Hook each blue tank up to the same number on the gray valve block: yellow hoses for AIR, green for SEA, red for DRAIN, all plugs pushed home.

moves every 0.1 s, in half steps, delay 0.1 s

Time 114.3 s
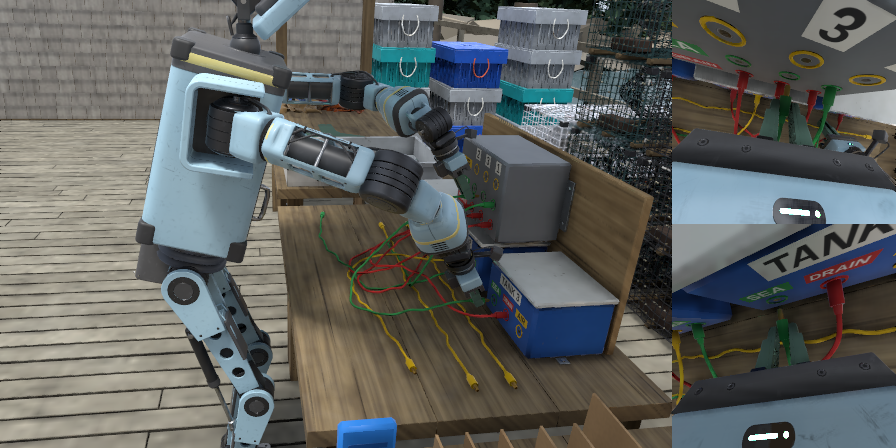C522 R593673552545585526513523403015e526580493 L591624598550587498514490402014e517566660

hold
hold
R506500501500500498500 L504500501
R512500502500502498500 L510500503500502502500
R514500502 L514500504
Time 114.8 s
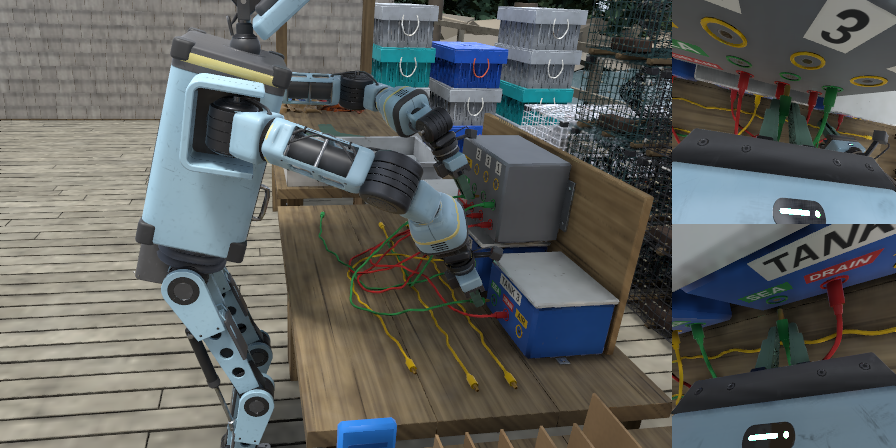C522 R594673552546585526513523403015e526580493 L591624598550587498514490402014e517566659

R514500502 L514500502
R514500504 L512502502
R514500502 L512500502
R514500502 L514500502
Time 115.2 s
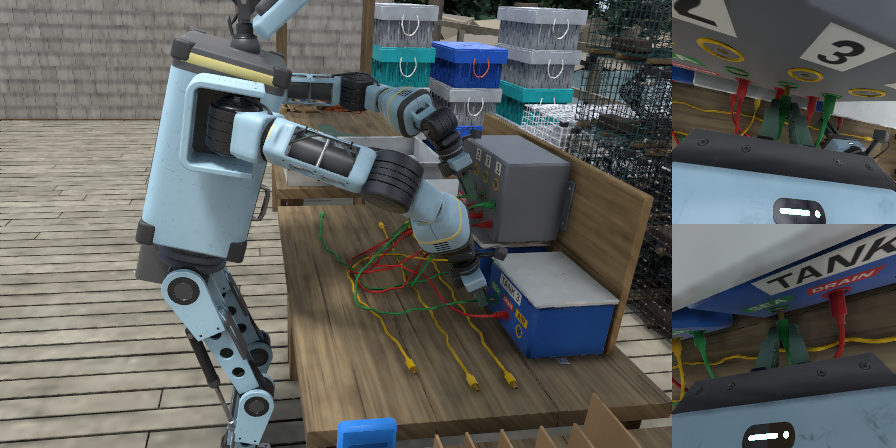C522 R597673553546585526512523403015e527580495 L594624599549587498514490401014e517566658

R516498500 L516500502
R520500501 L520500505
R526500501 L524500505
R530500502 L525502507
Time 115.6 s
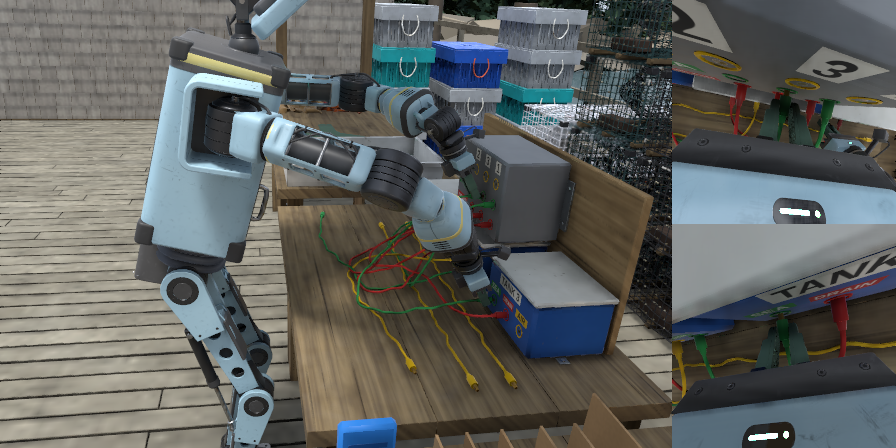C522 R598673553545585526513523403015e528581497 L596624599548587498513490401014e517567656

R534500502 L531502508
R542500503 L539502511
R548500504 L547502512
R548500504 L547502512
